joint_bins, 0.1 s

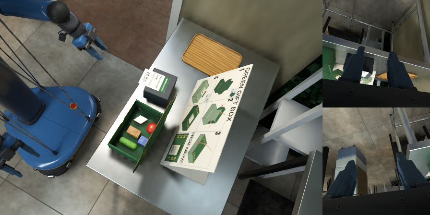R joints 9 -40 141 0 -66 0, 319 -254 100, 57 -9 -82, 16 99 0, 70. L joints 9 -40 141 0 -66 1, 319 253 101, 57 9 -82, -16 99 0, 41. Torso joints 695. Base. Camera 717 -213 991, -7 37 -93, 91 41 9

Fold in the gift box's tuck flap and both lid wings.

128 143 128 140 109 140 190 130 142 124 142 122 106 112 128 128 128 128
